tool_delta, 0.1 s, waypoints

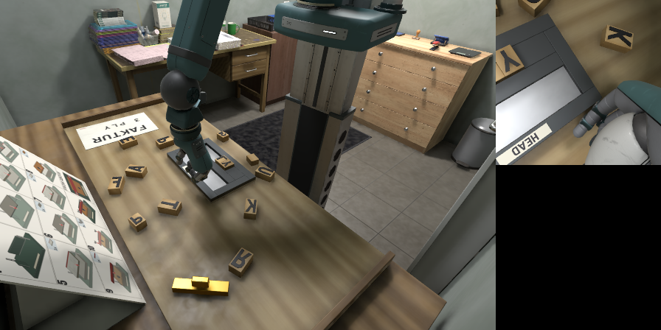R -137 455 550, -47 80 37, 65 60 -46, 27, tips 15 17 124, 15 76 125, 7 43 74. Camera 534, 3 62 79, 100 -4 0

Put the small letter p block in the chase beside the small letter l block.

R476498500498504532501t500499500i500500500m500500499
